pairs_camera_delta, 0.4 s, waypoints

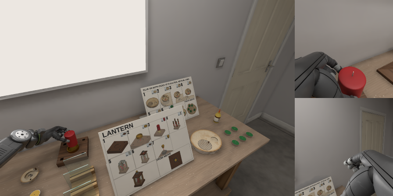R 358 -148 220, -53 23 82, 50 -70 51, 81, tips 13 -10 103, 18 89 104, 3 89 105, -11 90 102, -24 88 86. L -409 200 713, 68 51 53, 27 50 -82, 29, tips 13 -10 105, 13 -65 105, 5 -38 53, -8 -35 47, -18 -35 43. Base. Head 20 31. Camera 663, 0 -85 -52

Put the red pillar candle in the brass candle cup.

R: position x=+1 y=+0 z=+0 rotation rx=+0.0 ry=+0.0 rz=+0.1 | L: position x=-2 y=+8 z=+2 rotation rx=-0.2 ry=+0.5 rz=+0.1 grip=-15 thumb thumb_x=+2 thumb_y=-20 thumb_z=-3 index index_x=+2 index_y=+19 index_z=-4 middle middle_x=+0 middle_y=+0 middle_z=+0 ring ring_x=+0 ring_y=+2 ring_z=+2 little little_x=+1 little_y=+1 little_z=+2 | base forward=+0 left=+0 turn_left=+0.0
